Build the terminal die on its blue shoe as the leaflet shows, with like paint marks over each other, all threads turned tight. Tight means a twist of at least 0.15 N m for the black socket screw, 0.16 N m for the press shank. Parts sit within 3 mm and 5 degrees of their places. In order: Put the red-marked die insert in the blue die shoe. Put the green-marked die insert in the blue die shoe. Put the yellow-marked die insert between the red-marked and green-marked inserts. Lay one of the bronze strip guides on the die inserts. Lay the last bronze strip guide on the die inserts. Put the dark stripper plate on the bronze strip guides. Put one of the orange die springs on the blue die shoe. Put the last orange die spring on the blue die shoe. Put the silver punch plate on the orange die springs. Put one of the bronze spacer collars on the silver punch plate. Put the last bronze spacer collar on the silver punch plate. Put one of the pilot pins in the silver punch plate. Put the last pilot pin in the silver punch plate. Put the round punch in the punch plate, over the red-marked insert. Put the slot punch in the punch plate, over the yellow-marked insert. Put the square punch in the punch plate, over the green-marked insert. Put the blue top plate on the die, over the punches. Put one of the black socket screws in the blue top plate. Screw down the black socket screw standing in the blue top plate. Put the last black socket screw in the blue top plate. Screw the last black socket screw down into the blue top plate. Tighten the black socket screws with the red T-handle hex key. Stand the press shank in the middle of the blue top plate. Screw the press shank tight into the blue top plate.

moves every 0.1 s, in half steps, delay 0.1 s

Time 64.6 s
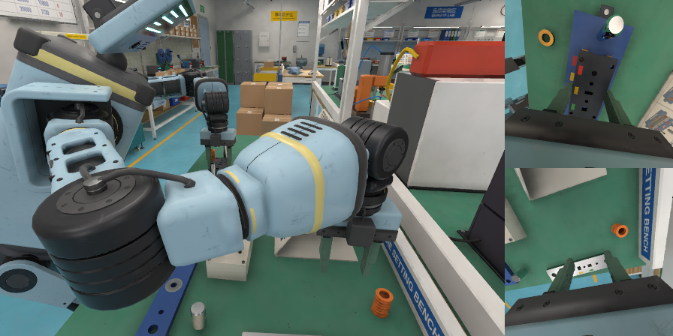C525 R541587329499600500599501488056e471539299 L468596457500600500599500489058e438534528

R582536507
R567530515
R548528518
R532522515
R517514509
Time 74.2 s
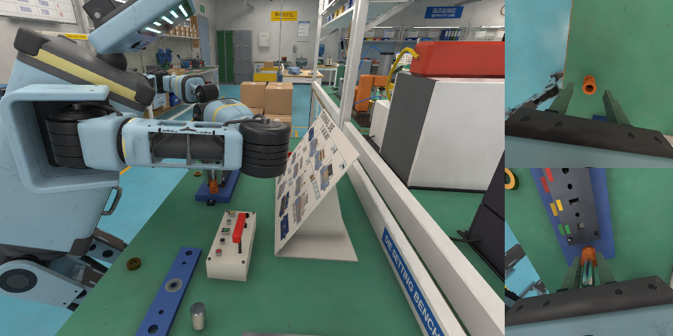C525 R467599433500600500599500488027e503543366 L451597517500600500599500488055e389535562

L503520492
L503530492
L501534494
L500528498
L500518500
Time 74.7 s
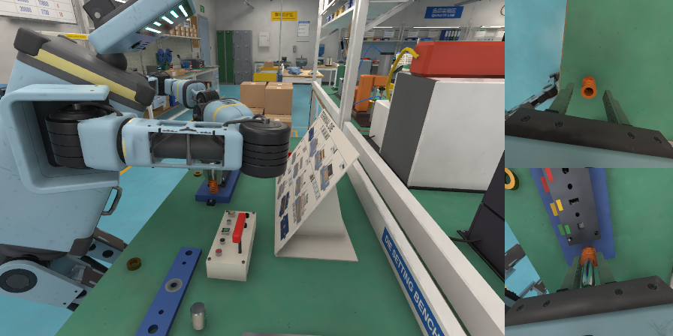C525 R467599433500600500599500488027e503543366 L452603516500600500599500488055e391538561

hold
hold
hold
R500500500500500502510 L500500500500500500462
R500500500500500502509
R500500498500500500500
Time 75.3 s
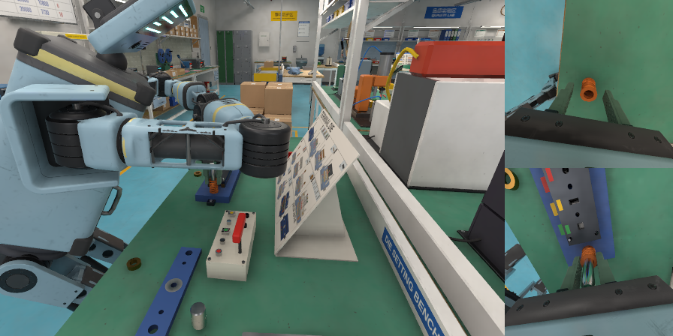C525 R467599433500600500599500488028e503543366 L452605516500600500599500488053e391539561

hold
R500500500
hold
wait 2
R500488500 L500488500
R500472500e500476502 L503474496
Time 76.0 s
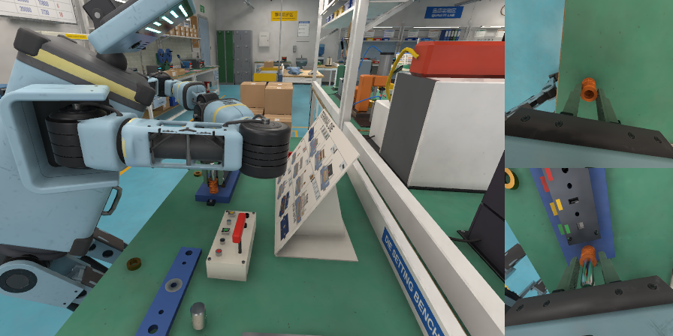C525 R467599433500600500599500488036e503543366 L452605516500600500599500488028e391539561

R500450500 L509454483
R499428496500500500540 L518440466
R498410488 L526430452
R500404476500498500500 L534424441e558462479
R505416458500488500500 L536422437e563454472
